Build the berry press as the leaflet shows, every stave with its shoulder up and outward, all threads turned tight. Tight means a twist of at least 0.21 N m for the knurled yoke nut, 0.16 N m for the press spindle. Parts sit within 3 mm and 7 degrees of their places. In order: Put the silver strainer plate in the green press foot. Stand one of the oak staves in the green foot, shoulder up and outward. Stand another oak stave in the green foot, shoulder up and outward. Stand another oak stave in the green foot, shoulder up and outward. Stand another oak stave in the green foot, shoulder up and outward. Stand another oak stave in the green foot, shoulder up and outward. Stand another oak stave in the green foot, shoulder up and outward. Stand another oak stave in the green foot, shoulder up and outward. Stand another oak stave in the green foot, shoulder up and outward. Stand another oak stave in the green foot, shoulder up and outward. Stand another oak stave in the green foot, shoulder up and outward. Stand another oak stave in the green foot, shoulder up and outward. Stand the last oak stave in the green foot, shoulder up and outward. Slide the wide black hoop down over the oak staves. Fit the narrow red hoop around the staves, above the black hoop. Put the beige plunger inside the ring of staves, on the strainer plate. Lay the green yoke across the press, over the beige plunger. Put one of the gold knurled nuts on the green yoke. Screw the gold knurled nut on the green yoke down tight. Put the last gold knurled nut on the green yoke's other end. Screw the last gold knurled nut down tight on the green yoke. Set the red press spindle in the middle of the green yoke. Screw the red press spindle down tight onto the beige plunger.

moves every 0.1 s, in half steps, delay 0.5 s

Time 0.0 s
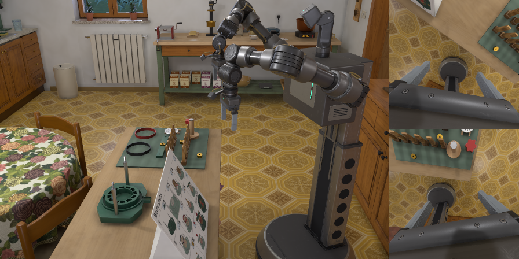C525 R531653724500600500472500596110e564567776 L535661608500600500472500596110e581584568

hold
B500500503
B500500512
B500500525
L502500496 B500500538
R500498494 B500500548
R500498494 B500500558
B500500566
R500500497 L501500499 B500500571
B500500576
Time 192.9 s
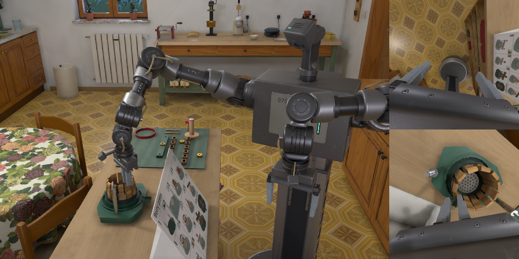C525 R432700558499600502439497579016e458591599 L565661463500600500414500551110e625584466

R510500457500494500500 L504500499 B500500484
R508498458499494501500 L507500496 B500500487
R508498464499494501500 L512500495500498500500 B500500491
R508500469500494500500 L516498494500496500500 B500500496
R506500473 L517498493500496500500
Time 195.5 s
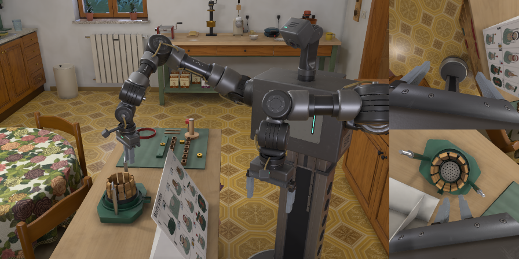C525 R433685581498600502438498578022e464584629 L552661469501600500420501560110e612585465

R500522609e529526581
R502524608e534514572
R503524609e536500559
R503522612e538490549
R502522611500500500500e536484538
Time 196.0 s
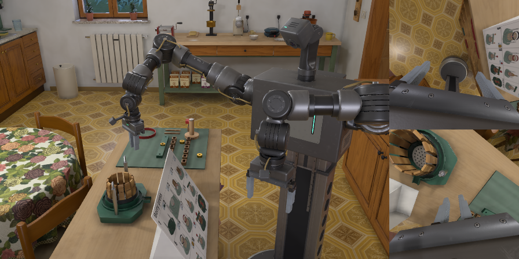C525 R434686608498600501438498578022e468589652 L552661469501600500420501560110e612585464

R502522611
R502522611
R502522608
R502522608
R502522608
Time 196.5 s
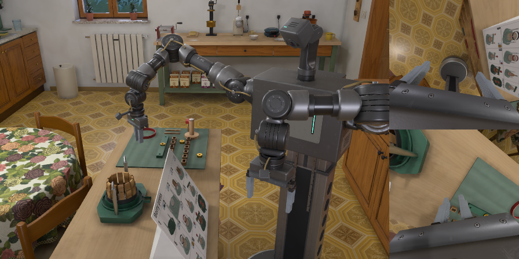C525 R434693639499600501438499578022e478592672 L552661469501600500420501560110e612585465

R502524608
R503524609
R503524609500500500500
R500522609
R502522608
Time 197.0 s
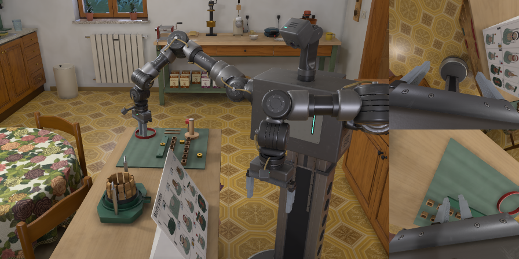C525 R435700668499600500438499578022e484591678 L552661469501600500420501560110e612585465

R502524605
R501528601
R500534591
R502540562500500500500
R501544537
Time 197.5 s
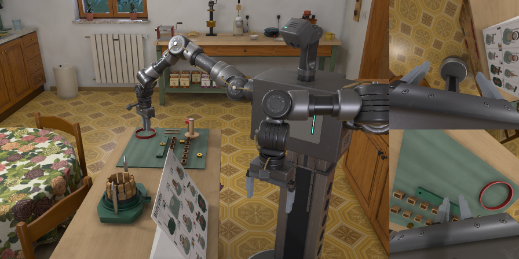C525 R435706698500600500438500578022e485597682 L552661469501600500420501560110e612585465

R500536516
R500524503
R501510499
R503504500
hold
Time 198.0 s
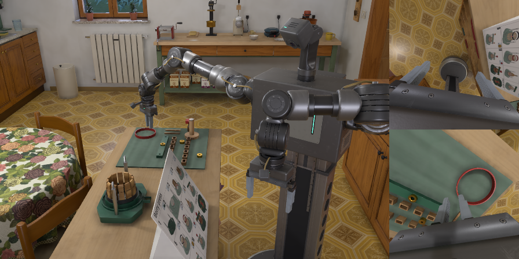C525 R436715720500600499438501578022e482612684 L552661469501600500420501560110e612585465

hold
hold
R501506499
R503516500
R503528500
